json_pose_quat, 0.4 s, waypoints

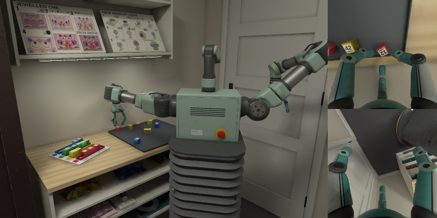R 347 -362 238, 0 0 -100, 0 100 0, 142, tips 0 -82 147, 71 41 147, -71 41 147. L 462 641 64, 0 0 -100, -97 25 0, 45, tips 0 31 146, 26 -16 146, -27 -15 146. Base. Camera -1050 -6 584, 95 19 -25, 20 -98 -1
{"right": {"position": [0.347, -0.362, 0.238], "rotation": [0.001, 0.000, -1.000, -0.001], "gripper": 0.142, "thumb": [0.000, -0.082, 0.147], "index": [0.071, 0.041, 0.147], "middle": [-0.071, 0.041, 0.147]}, "left": {"position": [0.462, 0.641, 0.064], "rotation": [0.002, -0.614, 0.789, -0.001], "gripper": 0.045, "thumb": [0.000, 0.031, 0.146], "index": [0.026, -0.016, 0.146], "middle": [-0.027, -0.015, 0.146]}, "base": [0.000, 0.000, 0.000]}

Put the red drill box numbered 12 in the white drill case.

{"left": {"position": [0.453, 0.640, 0.048], "index": [0.027, -0.016, 0.146], "middle": [-0.027, -0.015, 0.147]}, "base": [0.000, 0.000, -0.001]}
